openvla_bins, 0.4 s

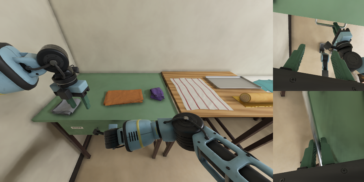R -160 275 597, -25 32 91, 0 -94 33, 12. L -248 65 405, 0 79 62, 100 5 -6, 56. Base. Head 0 38. Camera 1323, 0 -79 -62

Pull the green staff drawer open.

128 152 97 128 128 128 1 128 128 128 128 128 128 131 128 128 128 128 128
